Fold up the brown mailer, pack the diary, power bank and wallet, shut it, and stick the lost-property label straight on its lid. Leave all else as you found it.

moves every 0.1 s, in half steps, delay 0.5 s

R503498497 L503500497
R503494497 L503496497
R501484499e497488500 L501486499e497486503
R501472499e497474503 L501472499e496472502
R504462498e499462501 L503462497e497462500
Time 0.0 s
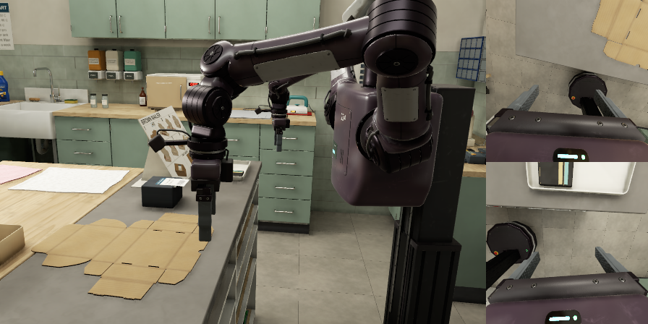C515 R538598682500600500500500600110e585499626 L485577428500600500501500600110e554493400

R504452498e497458500 L503454497e499458501
R503446497e497456497 L503448497e499454504
R501452499e497458500 L501452499e499456504
R501458499e496460502 L503460500e497458503
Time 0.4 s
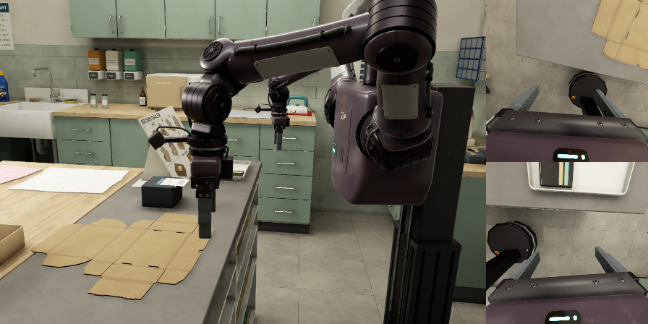C515 R538594682500600500500500600110e585496626 L485574428500600500501500600110e554490400

R501456499e497460500 L503460500e497458503
R503458497e499462501 L503460497e496460502
R503460497e499462501 L503460497e497460500
R503458497e497460500 L503458497e496460502
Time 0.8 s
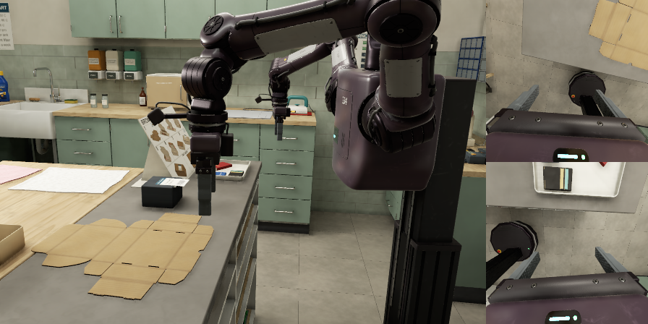C515 R538584682500600500500500600110e585487625 L485563428500600500501500600110e554481400

R503456497e497460500 L503460497e497460503
R501460499e497462500 L503464497e496462502
R501460499e496462502 L503462497e496460502
R503458497e499460501 L501458499e497458503
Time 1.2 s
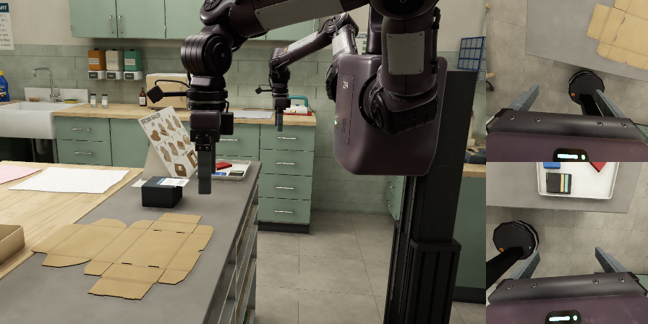C515 R538575682500600500500500600110e585478626 L485554429500600500501500600110e554471400

R504460498e499462501 L501460499e496460502
R504468498e497466503 L504470498e496464499
R503480497e498476506 L504482498e494474498
L503492497e494488500
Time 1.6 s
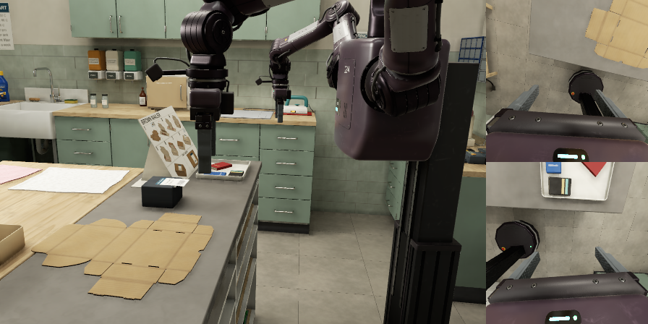C515 R538566682500600500500500600110e584468625 L485545428500600500501500600110e554463400

hold
R501496499
hold
R503496497
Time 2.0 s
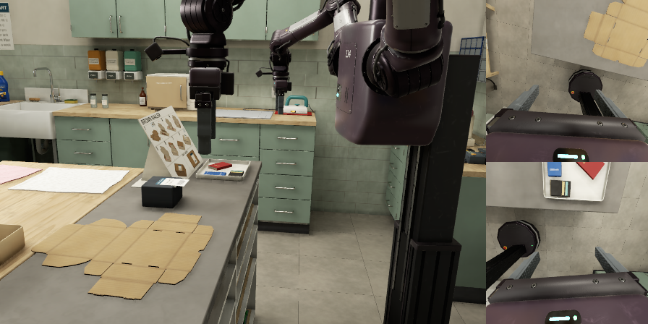C515 R538559682500600500500500600110e585461626 L485539429500600500501500600110e554455400

B500502498
B500512488
B500527473
B501538462
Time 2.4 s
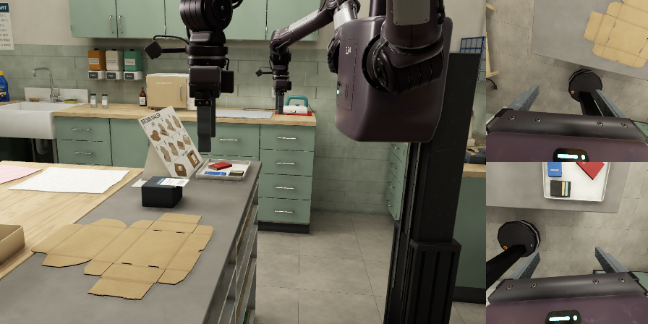C515 R538559682500600500500500600110e585461626 L485538429500600500501500600110e554455400

B501541459
B501535465
B501522479
hold
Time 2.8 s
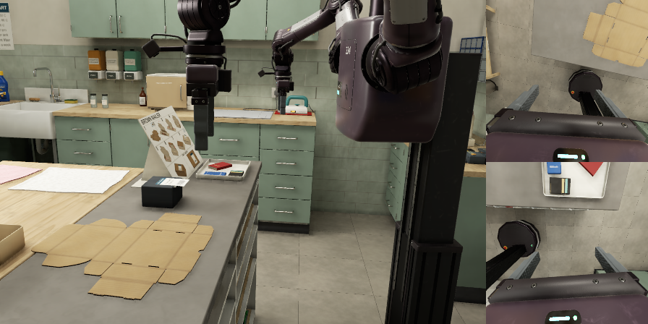C515 R545560680500600499504501600110e590461621 L482538429500600500505500600110e550455396

hold
hold
hold
hold
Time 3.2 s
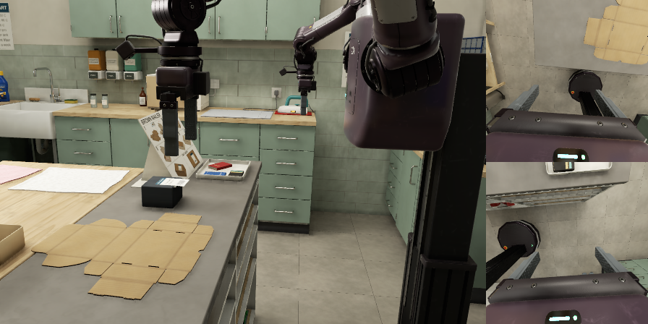C515 R562557664500600501514499599110e600461606 L473539421500600501515499599110e537455386

hold
hold
hold
hold
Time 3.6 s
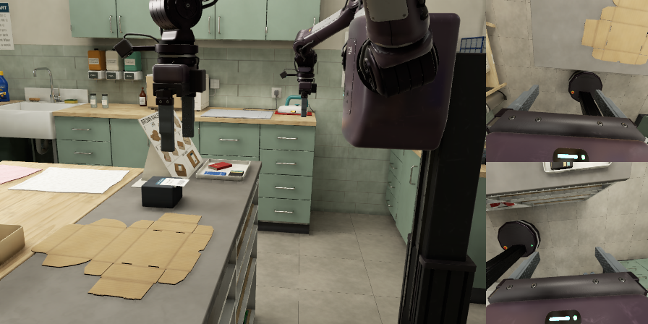C515 R562560670500600499514501599110e600461606 L473538427500600499515501599110e537455387

hold
L504498498
L504500490
L502500483501498501500
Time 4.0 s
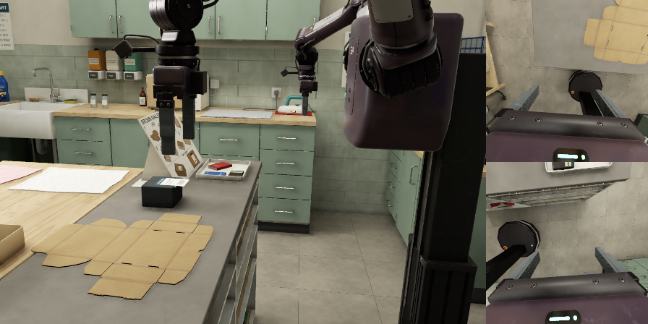C515 R562559667500600500514500599110e600461606 L473539424500600500515500599110e537455386

L500498476500498503500
L501498472499498504500
L504500466500498506500e519500487
L506500460500498506500e523500486
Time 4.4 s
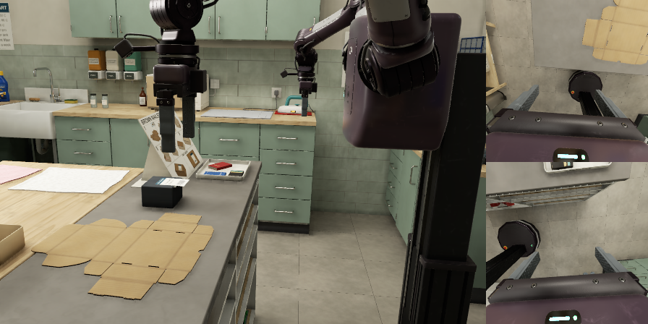C515 R562559668500600500514500599110e600461606 L473538425500600500515500599110e538455386

L507502453500496506500e526506483
L508504448500496506500e527512479
L510506447503498505500e530514476
L512512444503498505500e534518474
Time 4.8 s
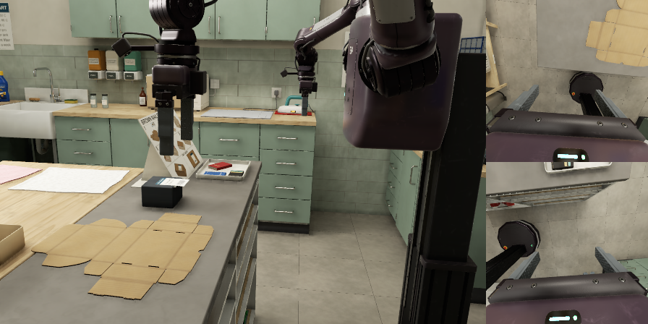C515 R562559668500600500514500599110e600461606 L473538418496600500513500599110e541456383

L515518447502498507500e535522472
L518522452503500505500e536526471
L520528456506500505500e534532471
L521536465506502505500
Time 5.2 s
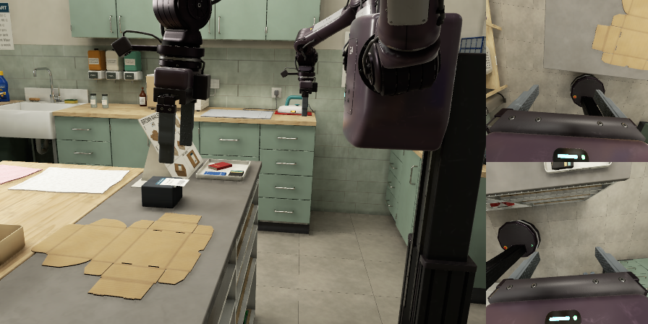C515 R562559668500600500514500599110e600461606 L475539408492600501511499599110e548458378

L521540473506506505500
L520546483506508505500e525550472
L517550496509510505500e518556473
L516554509509514505500e511558478
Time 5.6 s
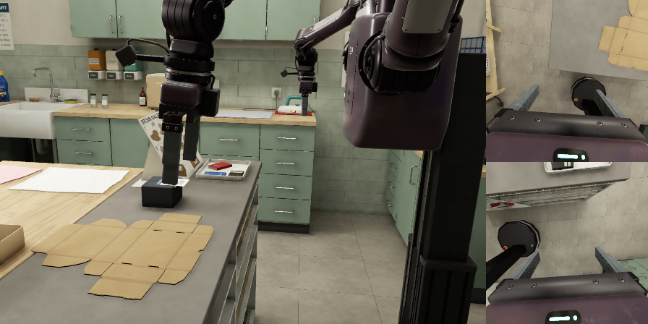C515 R562559668500600500514500599110e600461606 L478545398488599505510496599110e557465371

L514556523509518505500e503562481
L511556536509520505500e496566483
L507554549509524505500e487564488
L505550561506528505500e480562490
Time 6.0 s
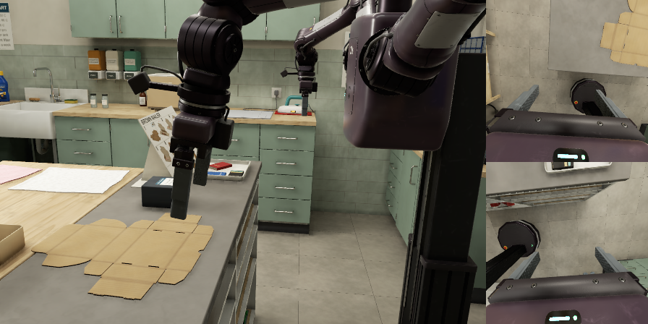C515 R562559668500600500514500599110e600461606 L482555395484598512517491598110e563476365

L504546568505532507500e473558495
L503540575503534508500e467552498
L502534579502536510500e460546502
L504528581502538510500
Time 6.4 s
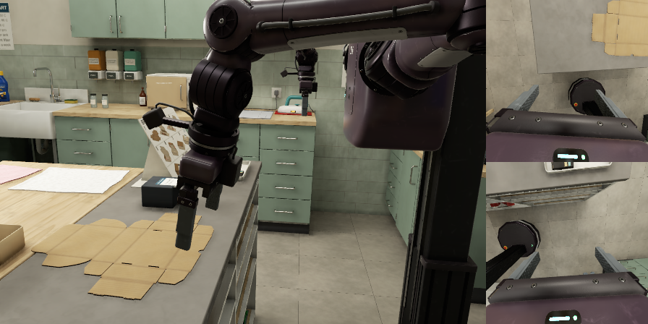C515 R562559668500600500514500599110e600461606 L483567403483596521533486593110e563489361

L505524579499538510500e452536509
Re496496502 L506518575495540512500e448524513
L506514569494540513500e447514515
L505510566491544516500e444508518
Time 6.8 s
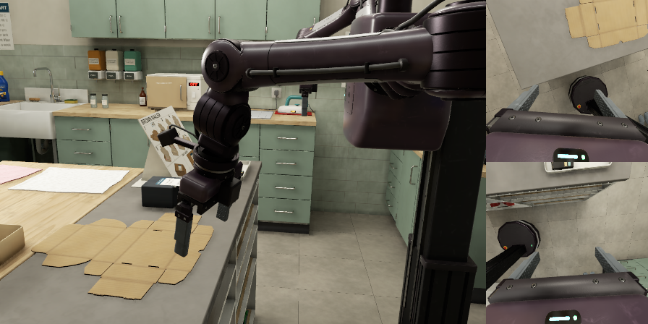C515 R562559668500600500514500599110e600461606 L483577420484595527557486581110e556501360

L508508555488542513500e445500520
L508508545488538513500e449492522
L508506536487536515500e455486521
L507504525485534514500e457482521
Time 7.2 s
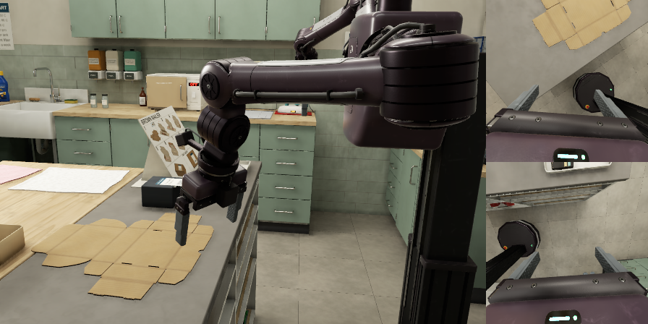C515 R562559668500600500514500599110e600461606 L484581437484594529579494561110e546507363

Re497500500 L505502518484532512500e459478522
L504500511484530512500e463474524
L502500504484526512500e469476520
Re500504503 L500500500485524511500e474474520
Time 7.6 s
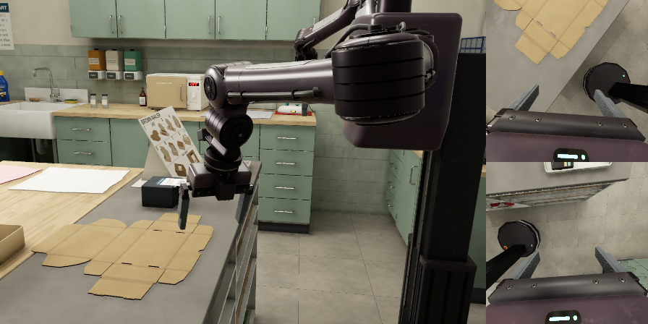C515 R562559668500600500514500599110e600461606 L485583448482595525594509533110e535505367

L501500496485522511500e478472518
L499498492485518511500e481472518
L498496490488516508500
L498498490489514506500e487482512
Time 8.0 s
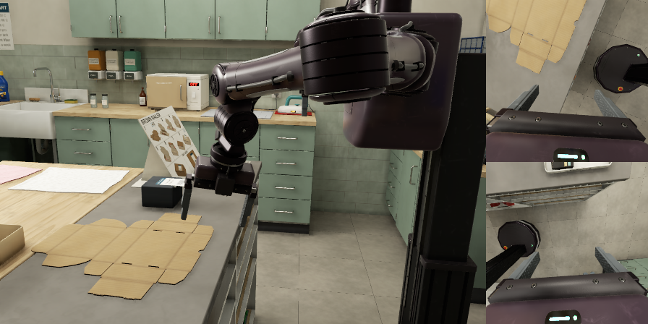C515 R562559668500600500514500599110e600460606 L486583451478596517597521509110e527500372

L499498489490510505500e488482511
L499498492493508505500e491484510
L500498494495506503500
L501498496
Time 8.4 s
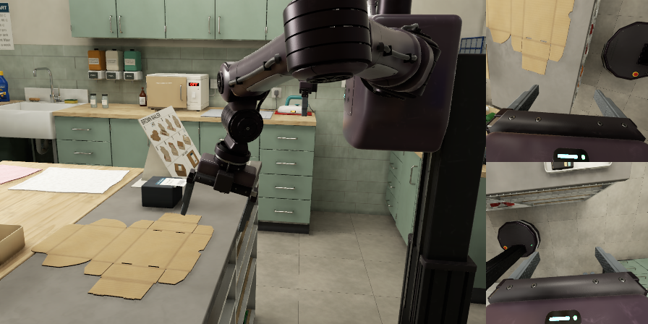C515 R562559668500600500514500599110e600461606 L485583450473596510596528491110e524495375

hold
hold
hold
hold
